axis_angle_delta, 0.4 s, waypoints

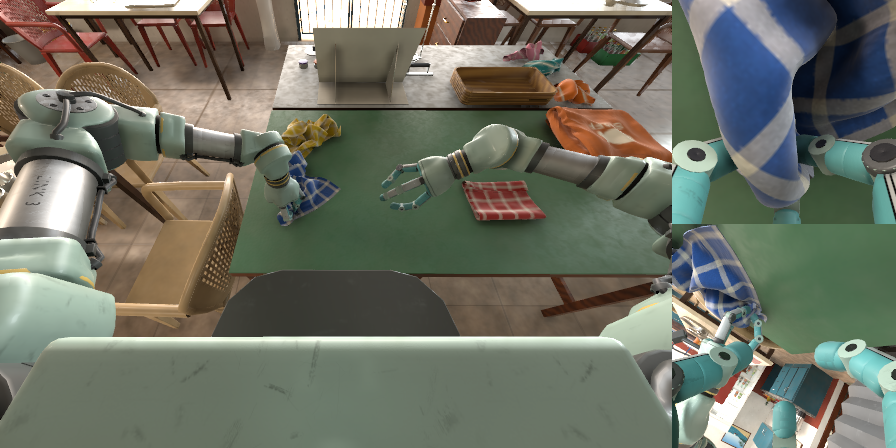R 458 -138 940, -1 78 -62, -99 -9 -11, 49, tips 0 -33 147, 28 16 147, -28 17 147. L 492 144 820, 5 0 -100, 57 -82 2, 3, tips 0 12 141, 8 -2 139, -8 -2 139. Base. Head 0 58. Camera 95 -1 1388, 53 0 -85, 0 -100 0

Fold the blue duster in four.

right position: 0.0 0.0 0.0; gripper: 4.9; thumb: 0.0 0.1 0.0; index: 0.0 0.0 0.0; middle: 0.0 0.0 0.0
left position: 0.0 0.0 0.0; gripper: 3.5; thumb: 0.0 1.4 0.5; index: 1.5 -1.1 0.8; middle: -1.5 -1.2 0.8
base: 0.0 0.0 0.0
head: -0.2 -0.1
